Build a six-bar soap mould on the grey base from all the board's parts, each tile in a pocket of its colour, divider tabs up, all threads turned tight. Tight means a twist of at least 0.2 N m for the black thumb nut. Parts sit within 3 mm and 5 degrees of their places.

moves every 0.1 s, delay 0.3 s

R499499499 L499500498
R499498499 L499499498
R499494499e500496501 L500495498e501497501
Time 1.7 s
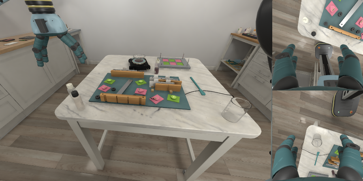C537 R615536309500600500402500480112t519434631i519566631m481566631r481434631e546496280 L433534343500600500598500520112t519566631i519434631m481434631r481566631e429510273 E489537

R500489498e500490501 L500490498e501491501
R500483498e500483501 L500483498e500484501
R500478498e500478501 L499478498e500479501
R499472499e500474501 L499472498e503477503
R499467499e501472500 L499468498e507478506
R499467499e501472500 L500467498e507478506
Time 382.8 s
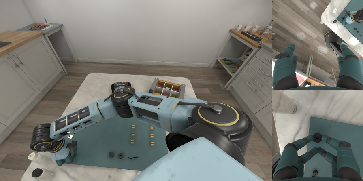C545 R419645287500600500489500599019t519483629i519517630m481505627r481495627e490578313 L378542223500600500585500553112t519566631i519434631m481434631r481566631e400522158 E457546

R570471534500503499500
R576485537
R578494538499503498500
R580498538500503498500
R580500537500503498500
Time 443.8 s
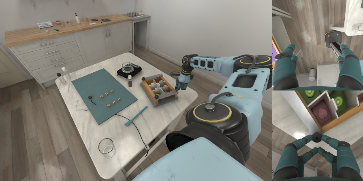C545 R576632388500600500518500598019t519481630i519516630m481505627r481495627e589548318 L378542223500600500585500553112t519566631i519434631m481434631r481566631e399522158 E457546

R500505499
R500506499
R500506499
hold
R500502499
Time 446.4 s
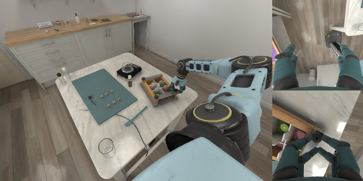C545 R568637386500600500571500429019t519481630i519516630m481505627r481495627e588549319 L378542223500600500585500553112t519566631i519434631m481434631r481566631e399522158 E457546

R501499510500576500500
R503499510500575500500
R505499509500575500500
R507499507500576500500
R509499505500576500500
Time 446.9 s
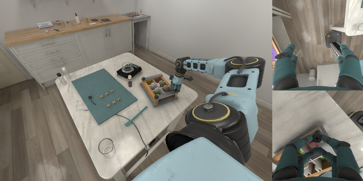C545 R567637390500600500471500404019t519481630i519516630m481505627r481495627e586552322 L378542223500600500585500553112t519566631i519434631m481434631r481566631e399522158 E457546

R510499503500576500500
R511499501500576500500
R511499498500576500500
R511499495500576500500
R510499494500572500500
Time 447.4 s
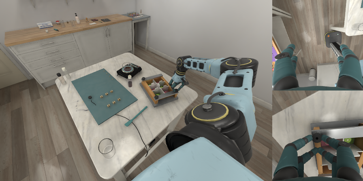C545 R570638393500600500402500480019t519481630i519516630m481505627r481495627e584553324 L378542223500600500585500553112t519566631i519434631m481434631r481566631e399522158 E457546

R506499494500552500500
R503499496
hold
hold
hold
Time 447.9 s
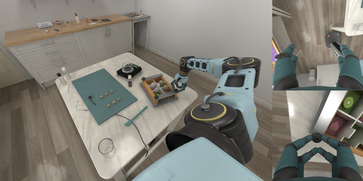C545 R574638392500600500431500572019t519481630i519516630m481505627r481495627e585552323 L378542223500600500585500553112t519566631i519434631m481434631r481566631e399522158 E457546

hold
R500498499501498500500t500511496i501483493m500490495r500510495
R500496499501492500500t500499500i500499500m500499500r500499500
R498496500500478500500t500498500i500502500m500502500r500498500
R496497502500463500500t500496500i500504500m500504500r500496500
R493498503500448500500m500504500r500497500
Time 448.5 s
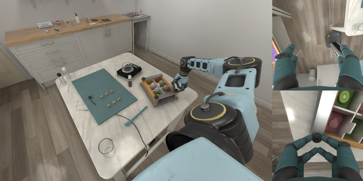C545 R575638392500600500438500578019t519481630i519516630m481506627r481495627e585552323 L378542223500600500585500553112t519566631i519434631m481434631r481566631e399522158 E457546

R491498503500438500500
R489499501500431500500t500501500i500502500m500509502r500491502
R489499499500429500500t500501501i500502501m500511503r500489503
R489499497501428500500t500500501i500502501m500510503r500489503
R490499495501428500500i500502500m500507502r500492502
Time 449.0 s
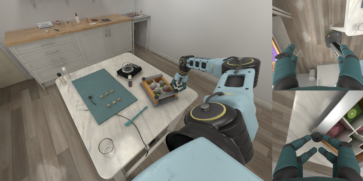C545 R573637394500600500407500536028t519476630i519520630m481510627r481491627e584553323 L378542223500600500585500553112t519566631i519434631m481434631r481566631e399522158 E457546

R491499493501428500500m500504501
R492499491500428500500i500501500m500503501r500497501
R493499489500427500500
R495500488500427500500
R498499488500428500500m500501500
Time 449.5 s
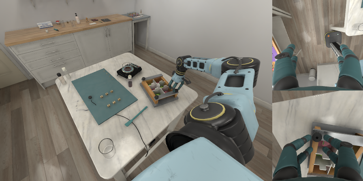C545 R569637393500600500421500439030t519477631i519523631m481521631r481478630e584552323 L378542223500600500585500553112t519566631i519434631m481434631r481566631e399522158 E457546

R500499488500428500500
R503499488500428500500
R505499488500428500500
R507499489500428500500
R509499491500427500500e506496494
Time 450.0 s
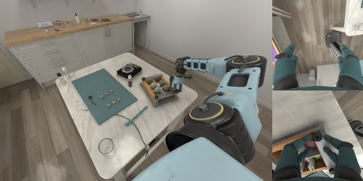C545 R567637388500600500513500401031t519477631i519524631m481523631r481477631e586550321 L378542223500600500585500553112t519566631i519434631m481434631r481566631e399522158 E457546

R511500493500427500500e506499494
R511500495500428500500
R512499498500428500500
R511499500500428500500
R511499503500427500500
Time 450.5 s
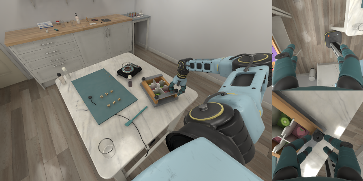C545 R570637385500600500592500461031t519477631i519524631m481524631r481477631e589547319 L378542223500600500585500553112t519566631i519434631m481434631r481566631e399522158 E457546

R510500504500427500500
R509499506500427500500
R507499507500432500500
R505499506500451500500
R502499503500473500500
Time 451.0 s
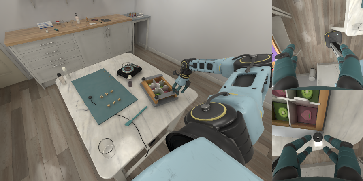C545 R574637385500600500581500559031t519477631i519524631m481524631r481477631e589547318 L378542223500600500585500553112t519566631i519434631m481434631r481566631e399522158 E457546

hold
R500499499
hold
hold
Rt500506500i500495500m500495500r500505500
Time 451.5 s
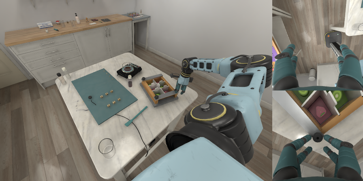C545 R576637388500600500530500595031t519477631i519524631m481524631r481477631e588549320 L378542223500600500585500553112t519566631i519434631m481434631r481566631e399522158 E457546

hold
Rt500506500i500495500m500495500r500505500
Rt500502500i500499500m500495500r500505500
Rt500506498i500491498m500492498r500507498
Rt500515493i500477490m500480491r500520491
Rt500522489i500466482m500471483r500529483
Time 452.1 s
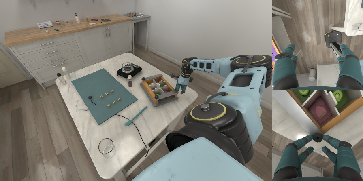C545 R576637388500600500529500596023t519481632i519521631m481519631r481481631e588549320 L378542223500600500585500553112t519566631i519434631m481434631r481566631e399522158 E457546

Rt500520491i500469484m500478488r500522488
R500499498501507500500t500518492i500472486m500487493r500513493
R499499496501520500500
R498499494500538500500t500517493i500473487m500488494r500512494
R495499492500554500500
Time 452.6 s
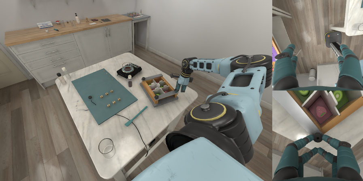C545 R576637388500600500529500596019t519484630i519519631m481505626r481495626e588549320 L378542223500600500585500553112t519566631i519434631m481434631r481566631e399522158 E457546

R493499492500566500500t500516493i500474488m500489494r500511494
R491499492500571500500
R490499494500573501500
R489499496500574501500i500475488
R489499499500574500500
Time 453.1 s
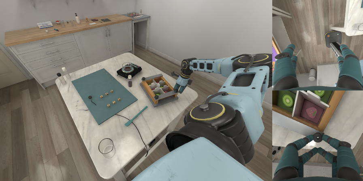C545 R574637386500600500575500567019t519484630i519519631m481506626r481494626e589547319 L378542223500600500585500553112t519566631i519434631m481434631r481566631e399522158 E457546

R489499501500574500500
R490499503500574500500
R491499505500575500500
R492499507500575500500
R494499508500574500500
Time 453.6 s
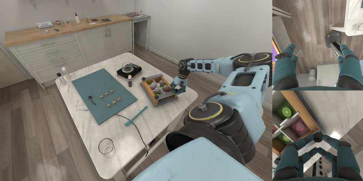C545 R570637385500600500595500468019t519483630i519519631m481506626r481494626e588547319 L378542223500600500585500553112t519566631i519434631m481434631r481566631e399522158 E457546

R496499509501574500500i500474488
R499499510501574500500
R501499510501574500500
R503499509500574500500
R505499508500574500500
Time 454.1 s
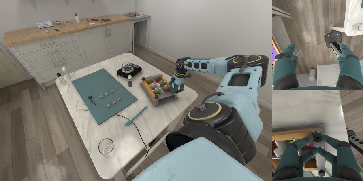C545 R567637388500600500519500402019t519483630i519518631m481506626r481494626e586550321 L378542223500600500585500553112t519566631i519434631m481434631r481566631e399522158 E457546

R507499507500574500500
R509499505500574500500t500517493i500473487m500488493r500512493
R510499503500575500500
R511499501501575500500
R511499498501574500500
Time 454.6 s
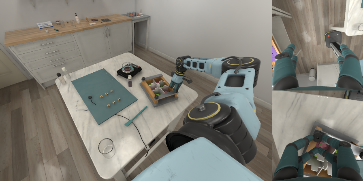C545 R569637393500600500424500436019t519483630i519518631m481506626r481494626e584553323 L378542223500600500585500553112t519566631i519434631m481434631r481566631e399522158 E457546

R511499496500574500500
R510499494500574500500
R508499494500562500500
R504499495500539500500
hold
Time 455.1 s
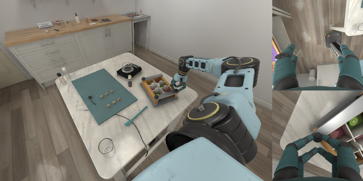C545 R573637393500600500406500535019t519483630i519518631m481506626r481495626e584552323 L378542223500600500585500553112t519566631i519434631m481434631r481566631e399522158 E457546

hold
hold
hold
R500499500500497500500t500513495i500479491m500491495r500509495
R499499500501492500500t500505499i500493498m500497499r500503499
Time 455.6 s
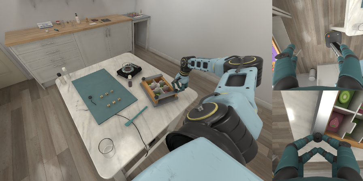C545 R575637392500600500439500579019t519483630i519518631m481506626r481495626e585551323 L378542223500600500585500553112t519566631i519434631m481434631r481566631e399522158 E457546

R497499502501479500500t500499500i500501500m500501500r500499500
R496499503500464500500t500497500i500503500m500503500r500497500
R493499504500448500500t500496500i500505500m500505500r500495500
R491499504500437500500
R490499502500431500500i500501500
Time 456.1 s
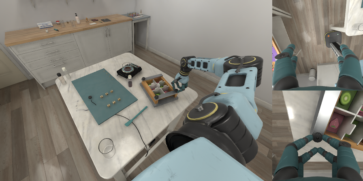C545 R575637392500600500432500574022t519481631i519519631m481507627r481494627e585551323 L378542223500600500585500553112t519566631i519434631m481434631r481566631e399522158 E457546

R489499499500429500500i500501500m500507502r500493502
R489499497501428500500m500509503r500491503
R489499495501428500500t500499500m500510503r500490503
R491499493501427500500
R492499491500427500500m500505502r500495502
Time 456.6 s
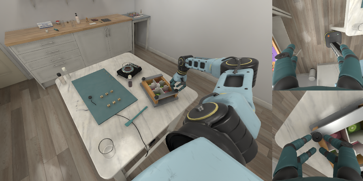C545 R571637394500600500400500497030t519478631i519523631m481512627r481488627e584553324 L378542223500600500585500553112t519566631i519434631m481434631r481566631e399522158 E457546

R494500489500428500500
R495500488500428500500
R498499487500428500500
R500499487500428500500
R503499488500428500500
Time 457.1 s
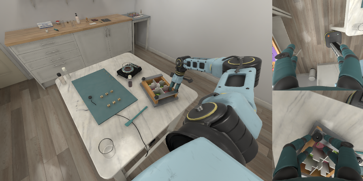C545 R567637391500600500452500412031t519477631i519524631m481523631r481478631e585551323 L378542223500600500585500553112t519566631i519434631m481434631r481566631e399522158 E457546

R505499488500428500500
R507499490500427500500
R509499491500427500500
R510499493500428500500e505496494
R511499495500428500500
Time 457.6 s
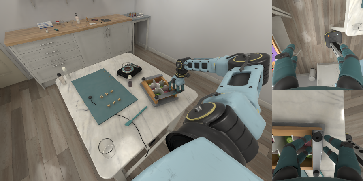C545 R568637387500600500551500414031t519477631i519524631m481523631r481477631e587547321 L378542223500600500585500553112t519566631i519434631m481434631r481566631e399522158 E457546

R511499498500428500500
R512500500500427500500
R511499502500427500500
R510499504500428500500
R509499506500428500500
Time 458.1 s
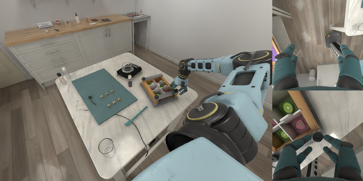C545 R571637384500600500600500500031t519477631i519524631m481523631r481477631e588545319 L378542223500600500585500553112t519566631i519434631m481434631r481566631e399522158 E457546

R507500508500431500500
R505500506500450500500
hold
R501499500
hold
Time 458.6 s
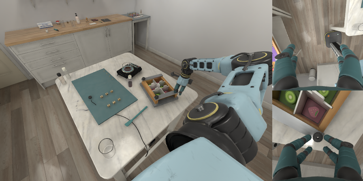C545 R575637387500600500552500586031t519477631i519524631m481523631r481477631e588547320 L378542223500600500585500553112t519566631i519434631m481434631r481566631e399522158 E457546

hold
hold
Rt500505500i500495500m500495500r500505500
hold
Rt500505500m500495500r500505500
Rt500505500i500495500m500495500r500505500
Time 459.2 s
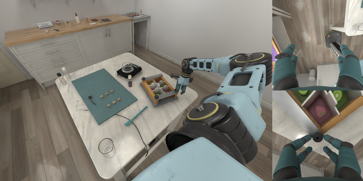C545 R576637388500600500530500595031t519477631i519524631m481523631r481477631e587547320 L378542223500600500585500553112t519566631i519434631m481434631r481566631e399522158 E457546

Rt499508497i500487495m500487495r500513495
Rt499517493i500473488m500475488r500525488
Rt500522489i500466481m500470482r500530482
Rt500520490i500469483m500481488r500519488
R500498498500507500500t500520491i500469484m500483490r500517490
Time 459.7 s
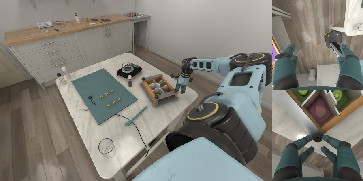C545 R576637388500600500530500595022t519482631i519519631m481515631r481485630e588547320 L378542223500600500585500553112t519566631i519434631m481434631r481566631e399522158 E457546

R499498496500520500500i500470485m500484491r500516491
R497498493501538500500i500469485m500483491
R495498492501554500500
R493498491500565501500t500519492i500470485m500484491
R491498492500571501500r500516491
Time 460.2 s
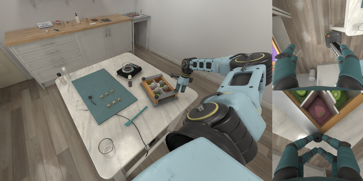C545 R576637387500600500538500593019t518483630i519518631m481505626r481495626e588547320 L378542223500600500585500553112t519566631i519434631m481434631r481566631e399522158 E457546

R490498494500573501500t500518493i500471486m500485492r500515492
R489498496500574500500
R489498498500574500500i499472487m500486493r500514493
R488498501500574500500t501518493i499473487
R489499503500574500500t501517493i499474488m500487493r500513493
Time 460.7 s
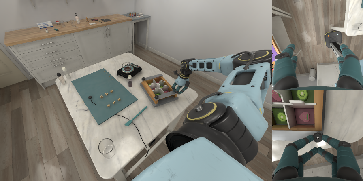C545 R573637385500600500595500530019t518483630i519518631m481505627r481494627e588545319 L378542223500600500585500553112t519566631i519434631m481434631r481566631e399522158 E457546

R490499505501575500500t500516494i499475489m500488494r500512494
R492499507501575500500i499476489m500489494r500511494
R494498509501574500500t500515494i499476489m500490494
R497498509500574500500i499477490m500490495r500510495
R499499510500574500500i499477490
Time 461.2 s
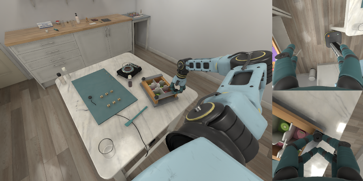C545 R568637386500600500573500431019t519483631i519518631m481505627r481494627e587546320 L378542223500600500585500553112t519566631i519434631m481434631r481566631e399522158 E457546

R501499510500574500500
R504499509501574500500
R506498508501574500500t500514495i499477490m500491495
R508498507501574500500i499478490
R509499505500574500500i499478490
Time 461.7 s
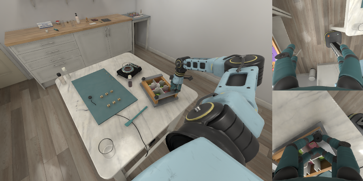C545 R567637390500600500476500403020t519483631i519518631m481506627r481494627e585550323 L378542223500600500585500553112t519566631i519434631m481434631r481566631e399522158 E457546

R510499503500574500500i499478490r500509495
R511499500500574500500i499478490
R511499498500574500500i499478491
R511499496500574500500i499478491
R510499493500574500500i499478491
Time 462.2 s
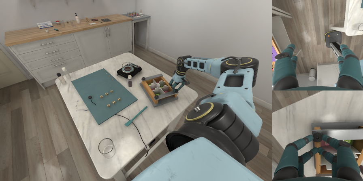C545 R570637393500600500404500474020t519483631i519518631m481506627r481494627e584553324 L378542223500600500585500553112t519566631i519434631m481434631r481566631e399522158 E457546

R508499493500562500500i498478491
R505498495500539500500i498478491
Ri498478491r500509496
R501499498500506500500i498478491
R500499499i498478491
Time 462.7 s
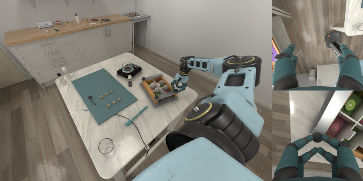C545 R575637392500600500428500569020t519483631i519518631m481506627r481494627e585551323 L378542223500600500585500553112t519566631i519434631m481434631r481566631e399522158 E457546

Ri498478491
Ri498478491
Rt500511497i499483494m500494497r500507497
R500499499500497500500t500504499i500494498m500498499r500502499
R499499500500492500500t500499500i500501500m500501500r500499500
R498499501500479500500t500497500i500503500m500503500r500497500
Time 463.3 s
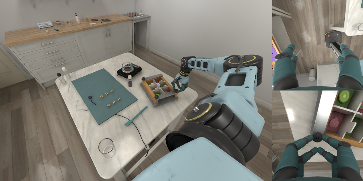C545 R575637392500600500440500580020t519482631i519518631m481506627r481494627e585550323 L378542223500600500585500553112t519566631i519434631m481434631r481566631e399522158 E457546

R496499503500464500500t500495500i500505500m500505500r500495500
R493499504500448500500t500494500i500506500m500511502r500489502
R491499503501437500500i500503500m500512503r500488503
R489499501501431500500t500499500m500511503r500489503
R489499499501429500500t500501500i500499500m500507502
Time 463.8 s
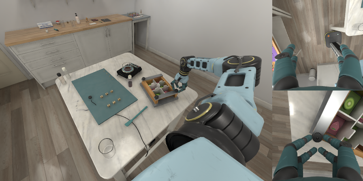C545 R574637393500600500420500560028t519478631i519522631m481510628r481490628e585551323 L378542223500600500585500553112t519566631i519434631m481434631r481566631e399522158 E457546

R489499497500428500500m500504501r500496501
R489499495500428500500t500501500
R490499493500428500500m500502500r500498500
R492499492500428500500
R494499490500427500500
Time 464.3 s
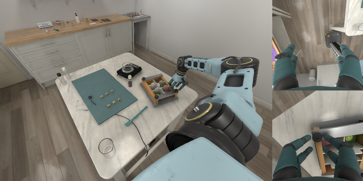C545 R570637393500600500406500467032t519476631i519524631m481522631r481478631e584552324 L378542223500600500585500553112t519566631i519434631m481434631r481566631e399522158 E457546

R496499488500427500500
R498499487501428500500
R500499487500428500500
R503499488500428500500
R505499488500428500500
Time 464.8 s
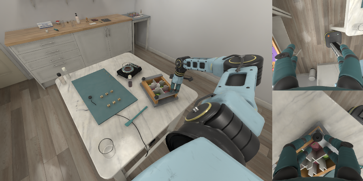C545 R567637390500600500481500402032t519476631i519524631m481523631r481476631e585550323 L378542223500600500585500553112t519566631i519434631m481434631r481566631e399522158 E457546

R507499490500428500500
R508499491500427500500
R510499493500427500500
R511500495500428500500
R512499498500428500500
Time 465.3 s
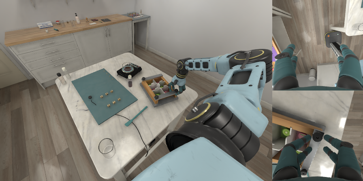C545 R568637386500600500574500433032t519476631i519524631m481524631r481476631e587545321 L378542223500600500585500553112t519566631i519434631m481434631r481566631e399522158 E457546

R512499500500428500500
R511499502500427500500
R511500504500427500500
R509500506500428500500
R507499507500432500500
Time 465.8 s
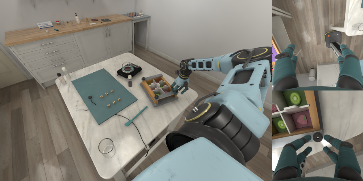C545 R573637385500600500595500530032t519476631i519524631m481524631r481476631e587543320 L378542223500600500585500553112t519566631i519434631m481434631r481566631e399522158 E457546

R504499505500451500500
R502499503500472500500
hold
hold
hold
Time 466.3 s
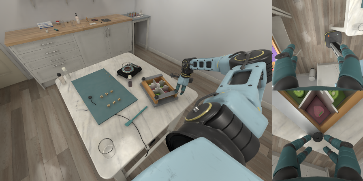C545 R576637387500600500536500593032t519476631i519524631m481524631r481476631e587545321 L378542223500600500585500553112t519566631i519434631m481434631r481566631e399522158 E457546

hold
Rt500505500i500495500m500496500r500505500
hold
Rt500505500i500495500m500496500
Rt500505500i500495500m500496500r500504500
Rt500500499i500499499m500496500r500504500
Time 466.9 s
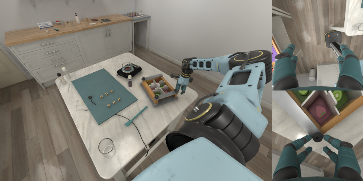C545 R576637388500600500530500595027t519479631i519522631m481522631r481478631e587546321 L378542223500600500585500553112t519566631i519434631m481434631r481566631e399522158 E457546

Rt500500499i500500499m500496500r500504500
Rm500496500r500504500
Ri500499500m500496500r500504500
Rt500499500i500499500m500496500r500504500
Ri500500501m500496500r500504500
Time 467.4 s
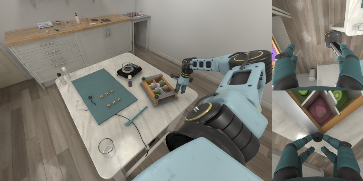C545 R576637388500600500530500595024t519480631i519521631m481516631r481484631e587546321 L378542223500600500585500553112t519566631i519434631m481434631r481566631e399522158 E457546

Ri500500499m500496500r500504500
Rm500496500r500504500
Ri500500499m500498500r500504500
Rm500502500r500504500
Ri500501500r500504500
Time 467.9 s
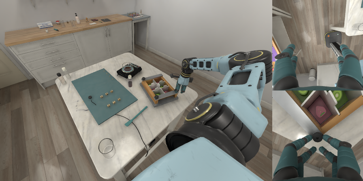C545 R576637388500600500530500595026t519479631i519521631m481511631r481490631e587546321 L378542223500600500585500553112t519566631i519434631m481434631r481566631e399522158 E457546

Rt500509497i500487496m500487494r500512494
Rt500504500i500496500m500496500r500502500
Rt500499501i500502501
Rm500497501
Rm500495500
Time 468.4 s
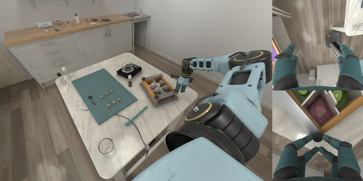C545 R576637388500600500530500595022t519481630i519519630m481508630r481496630e587546321 L378542223500600500585500553112t519566631i519434631m481434631r481566631e399522158 E457546

Rt500511496i500484495m500486493r500514493
Rt500520491i500470486m500474483r500527482
Rt500526487i500463479m500467474r500535473
Rt500524488m500468475r500534474
R500498497501508500500t500523489i500465480m500468476
R499498496501521500500
R498498494500538500500
